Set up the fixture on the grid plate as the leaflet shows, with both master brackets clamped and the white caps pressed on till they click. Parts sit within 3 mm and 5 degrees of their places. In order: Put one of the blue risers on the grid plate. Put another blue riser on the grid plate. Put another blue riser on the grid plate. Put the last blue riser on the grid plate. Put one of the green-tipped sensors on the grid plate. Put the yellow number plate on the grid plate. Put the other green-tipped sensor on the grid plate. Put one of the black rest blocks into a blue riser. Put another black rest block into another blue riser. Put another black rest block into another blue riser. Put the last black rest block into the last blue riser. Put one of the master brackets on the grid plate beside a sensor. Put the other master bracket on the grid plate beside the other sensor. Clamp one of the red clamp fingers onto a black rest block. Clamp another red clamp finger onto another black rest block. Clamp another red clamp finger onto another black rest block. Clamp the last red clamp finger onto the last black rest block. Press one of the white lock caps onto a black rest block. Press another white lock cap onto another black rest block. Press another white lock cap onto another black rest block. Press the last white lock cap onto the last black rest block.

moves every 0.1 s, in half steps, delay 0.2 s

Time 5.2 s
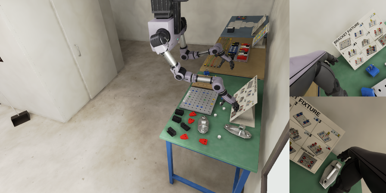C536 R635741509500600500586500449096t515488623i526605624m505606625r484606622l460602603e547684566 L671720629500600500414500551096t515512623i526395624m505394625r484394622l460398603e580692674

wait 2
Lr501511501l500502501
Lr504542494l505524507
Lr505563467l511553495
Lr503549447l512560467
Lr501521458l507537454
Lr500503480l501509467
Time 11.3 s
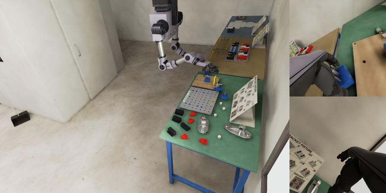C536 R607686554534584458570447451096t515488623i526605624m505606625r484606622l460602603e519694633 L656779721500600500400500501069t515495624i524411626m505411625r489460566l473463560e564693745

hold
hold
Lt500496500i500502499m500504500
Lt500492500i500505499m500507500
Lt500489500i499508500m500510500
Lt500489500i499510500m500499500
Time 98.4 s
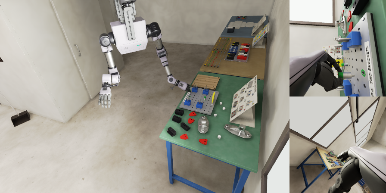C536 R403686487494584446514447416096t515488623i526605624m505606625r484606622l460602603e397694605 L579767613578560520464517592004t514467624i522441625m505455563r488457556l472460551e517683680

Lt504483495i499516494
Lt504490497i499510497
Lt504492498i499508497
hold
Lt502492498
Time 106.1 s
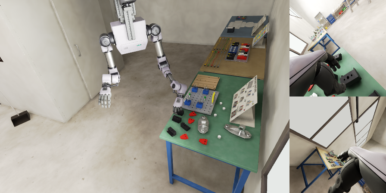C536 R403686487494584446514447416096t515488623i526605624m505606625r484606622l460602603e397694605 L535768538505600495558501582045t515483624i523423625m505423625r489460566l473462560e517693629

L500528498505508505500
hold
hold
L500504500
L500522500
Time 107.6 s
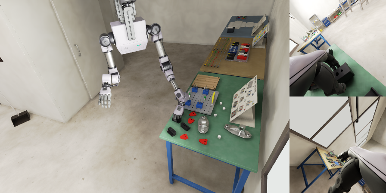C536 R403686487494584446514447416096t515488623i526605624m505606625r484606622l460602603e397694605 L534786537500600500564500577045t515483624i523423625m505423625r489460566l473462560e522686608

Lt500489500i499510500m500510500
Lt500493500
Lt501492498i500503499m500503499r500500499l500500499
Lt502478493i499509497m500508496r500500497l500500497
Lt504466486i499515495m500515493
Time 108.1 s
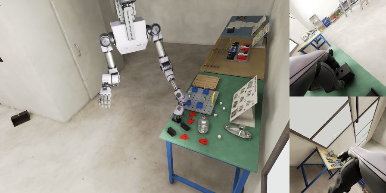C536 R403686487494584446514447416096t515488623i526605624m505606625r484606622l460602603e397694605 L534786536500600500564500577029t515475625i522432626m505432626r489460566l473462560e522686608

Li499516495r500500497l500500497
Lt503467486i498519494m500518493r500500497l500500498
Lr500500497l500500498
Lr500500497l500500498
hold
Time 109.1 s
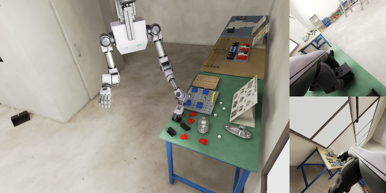C536 R403686487494584446514447416096t515488623i526605624m505606625r484606622l460602603e397694605 L534783536500600500564500577026t515472624i522432625m505432625r488459557l473462553e521687610

L519410525500496500500
L525410541r500499499l500499499
L539414557501496502500
L547428569501496502500
L551442576
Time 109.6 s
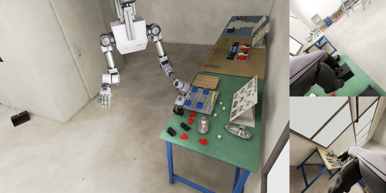C536 R403686487494584446514447416096t515488623i526605624m505606625r484606622l460602603e397694605 L539760543501600500561500579026t515472624i522432625m505432625r488458556l472460551e522692629

L554454583500498502500
L557466586500496502500
L558474589
L561482593500496500500
L561488593
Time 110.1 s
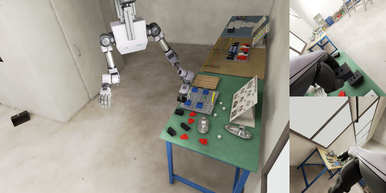C536 R403686487494584446514447416096t515488623i526605624m505606625r484606622l460602603e397694605 L553747565500600500558500581026t515472624i522432625m505432625r488457556l472460550e540685655

L561492593502496500500
L560494589
L560500591500496502500
L561502593
L561502593500498500500
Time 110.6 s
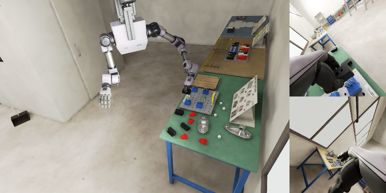C536 R403686487494584446514447416096t515488623i526605624m505606625r484606622l460602603e397694605 L569745589500600500556500583026t515472624i522432625m505432625r488457556l472460550e564658675

L563504594502496500500
L561506593
L558506591500496502500
L558510591500496500500
L557514586
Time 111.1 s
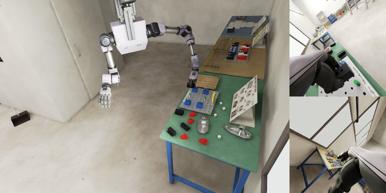C536 R403686487494584446514447416096t515488623i526605624m505606625r484606622l460602603e397694605 L585746614500600500554500584026t515472624i522432625m505432625r488457556l472460550e580631672

L547520576501498502500
L538524561
L526530544500498500500
L518530529500498500500
L507520512
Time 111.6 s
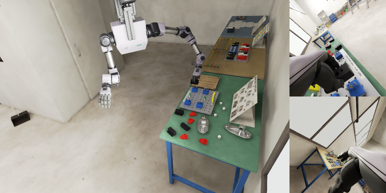C536 R403686487494584446514447416096t515488623i526605624m505606625r484606622l460602603e397694605 L598751634500600500551500586026t515472624i522432625m505432625r488457556l472460550e578634675

hold
hold
hold
L501508502
L503518503498500501500
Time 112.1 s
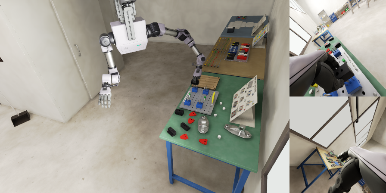C536 R403686487494584446514447416096t515488623i526605624m505606625r484606622l460602603e397694605 L600755637500600500551500586026t515472624i522432625m505432625r488457556l472460550e575640676

L502524500
L500524500
L500522500
L502520500
L500512500
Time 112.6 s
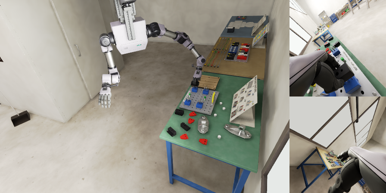C536 R403686487494584446514447416096t515488623i526605624m505606625r484606622l460602603e397694605 L600760637499600499551502586026t515472624i522432625m505432625r488457556l472460550e571647676

L500504500
hold
hold
L502518500
L502536500
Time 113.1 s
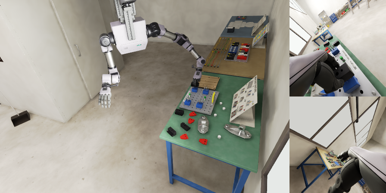C536 R403686487494584446514447416096t515488623i526605624m505606625r484606622l460602603e397694605 L600762637499600499551502586026t515472624i522432625m505432625r488457556l472460550e570651675

L498544500
L500538500
L500524500
hold
hold
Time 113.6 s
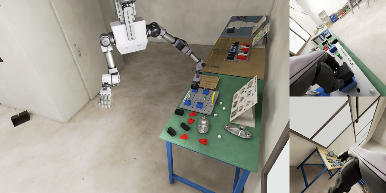C536 R403686487494584446514447416096t515488623i526605624m505606625r484606622l460602603e397694605 L600771637499600499551502586026t515472624i522432625m505432625r488457556l472460550e566661668

hold
Lt503475491i499515496m500514495
Lt501491498i500505499m500505499
Lt500501500i500499500m500499500
hold
Li500499500
Lt500500499m500499500
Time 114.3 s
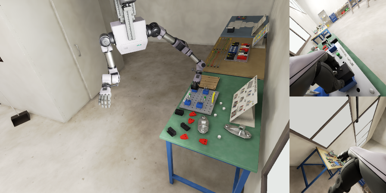C536 R403686487494584446514447416096t515488623i526605624m505606625r484606622l460602603e397694605 L600771637499600499551501586029t515474624i523430625m505430625r488457556l472460550e565662667

Lt500502500i500498500m500498500
Lt500508500i501493500m500493500r500501503l500501502
Lt500510501i501491500m500492500r500502506l500501504
Lt500507500i500495500m500495500r500503507l500501504
Lt500502500i500499500m500500499r500501506l500501505
Li500502500m500502500r500500504l500501504
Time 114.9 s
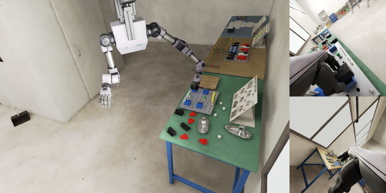C536 R403686487494584446514447416096t515488623i526605624m505606625r484606622l460602603e397694605 L600771637499600499551501586046t515483624i523422625m505422625r488459560l473461553e565662667

Lm500501500l500501504
hold
Lr500500501
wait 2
L502482500
L502462500500502500500
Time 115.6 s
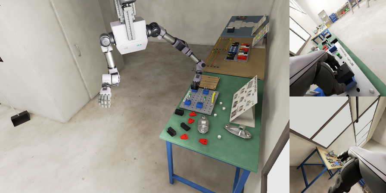C536 R403686487494584446514447416096t515488623i526605624m505606625r484606622l460602603e397694605 L600771637499600499551501586045t515483624i523423625m505423625r489460566l473462559e565662667

L502444500
L495434495500504500500
L481434477500508500500
L462442454500512500500
L446460435500514502500
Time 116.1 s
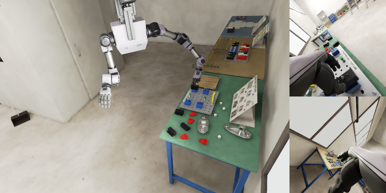C536 R403686487494584446514447416096t515488623i526605624m505606625r484606622l460602603e397694605 L600759636500600500553500585045t515483624i523423625m505423625r489460566l473462559e571649675

L440478427500516502500
L440494427500514502500
L442498428500514500500
L449500438500512500500
L459498449498510500500
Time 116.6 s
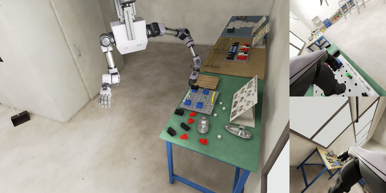C536 R403686487494584446514447416096t515488623i526605624m505606625r484606622l460602603e397694605 L585752619499600500563501577045t515483624i523423625m505423625r489460566l473462559e576638675

L469500459498506500500
L475500469500506500500
L485500484
hold
hold
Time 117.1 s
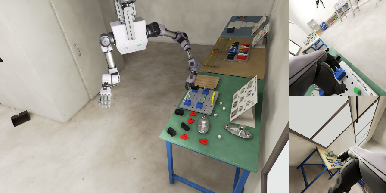C536 R403686487494584446514447416096t515488623i526605624m505606625r484606622l460602603e397694605 L576751607499600500569501572045t515483624i523423625m505423625r489460566l473462559e571647676

hold
hold
B506498500
B517495500
B529491501
B540487502
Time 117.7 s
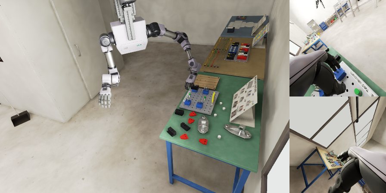C536 R403686487494584446514447416096t515488623i526605624m505606625r484606622l460602603e397694605 L576751607499600500569500572045t515483624i523423625m505423625r489460566l473462559e571648675

B549484502
L499500496 B557482501
B561481501
B561480502
B561480502
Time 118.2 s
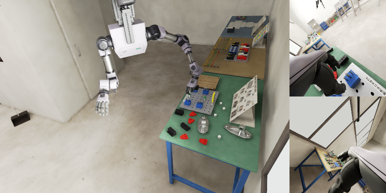C536 R403686463494584446514447416096t515488623i526605624m505606625r484606622l460602603e396694581 L574751584499600500569501572045t515483624i523423625m505423625r489460566l473462559e569648653

B558482502
B554484502
B546486502
B535488501
B524492501
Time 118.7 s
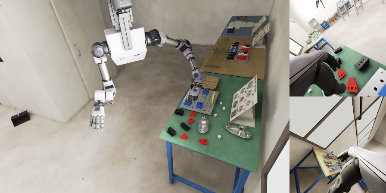C536 R402686429495584446515447417096t515488623i526605624m505606625r484606622l460602603e394694548 L573751551499600500568501573045t515483624i523423625m505423625r489460566l473462559e567648620

B512496500
hold
hold
hold
hold
